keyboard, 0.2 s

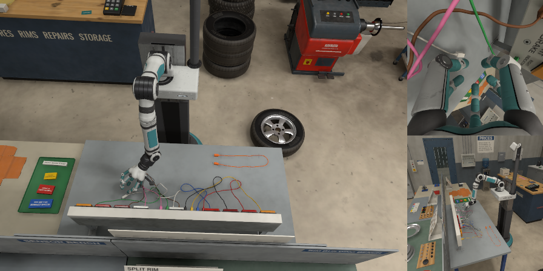R -370 1442 586, -59 64 -50, -77 -63 12, 50, tips 0 -33 146, 31 -10 146, 19 27 147, -19 26 146, -31 -10 147. Base. Camera 2393, 3 84 54, 100 -4 0

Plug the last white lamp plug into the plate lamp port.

> a16 f15 w5 e4 x1
